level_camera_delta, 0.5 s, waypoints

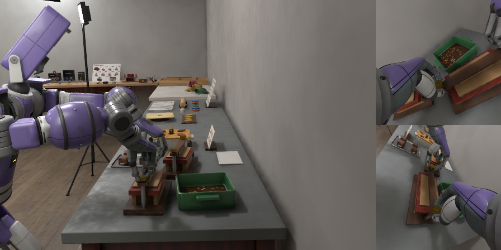R -146 371 1067, 0 100 -1, 52 1 85, 20, tips 15 30 124, 23 64 125, 6 66 125, -10 40 62. L -134 371 1273, -1 100 0, -100 -1 5, 21, tips 15 -31 123, 24 -66 125, 6 -68 125, -10 -40 62. Base. Camera 490, -1 20 98, 100 3 0

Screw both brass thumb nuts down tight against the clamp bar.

R500499501500610500486t501510497i500495499m499493498r500501494 L499500500499610500485t500492497i499505499m500504498r500499495 B501500500
